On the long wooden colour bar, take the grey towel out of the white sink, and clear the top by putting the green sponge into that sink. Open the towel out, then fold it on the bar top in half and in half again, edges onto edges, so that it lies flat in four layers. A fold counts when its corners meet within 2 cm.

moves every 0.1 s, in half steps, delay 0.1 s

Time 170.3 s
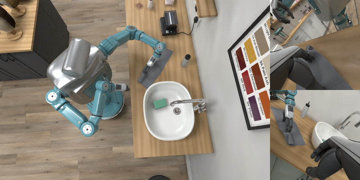C572 R465803349502599514600498498025t515526624i521566625m504567625e417773275 L518840408494600493560509580096t515513623i521394624m504394625e481798467

L495506494500500500500
L495506494500500500500
L493506493
L493504493t501495501
L495504494499500501500
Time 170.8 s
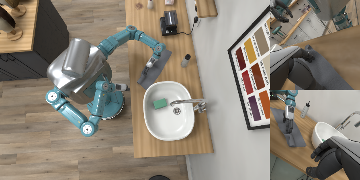C572 R465803349502599514600498498025t515526624i521566625m504567625e417773275 L517840407495600495560507580096t514510624i521394624m504394625e481798467

L495504494t501496501
L495504494t501497501
L495504494500500500500t501498501
L495504494t501498501
L493504495
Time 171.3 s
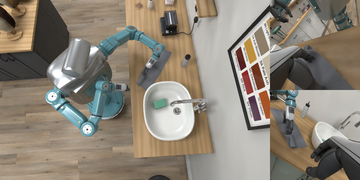C572 R465803349502599514600498498025t515526624i521566625m504567625e417773275 L516840405496600495560506580096t515511623i521394624m504394625e480798467

L495504494
L495504494t501497501
L496502496500500500500
L496504496t501497501
hold
